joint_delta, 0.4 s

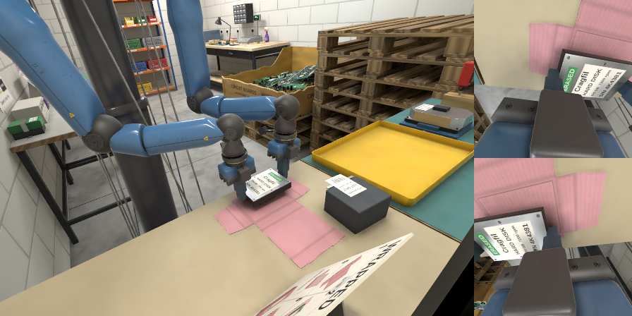R joints -51 12 82 2 -91 60, 351 130 40, 0 6 -100, -15 -99 -6, 0. L joints 17 -7 104 3 -98 -25, 377 292 44, 0 -6 -100, -15 -99 6, 0. Torso joints 766. Base. Camera 806 -232 504, -68 54 -50, 66 75 -9

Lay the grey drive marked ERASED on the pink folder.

R547498511508503448500 L444529472514495558500 B500500500
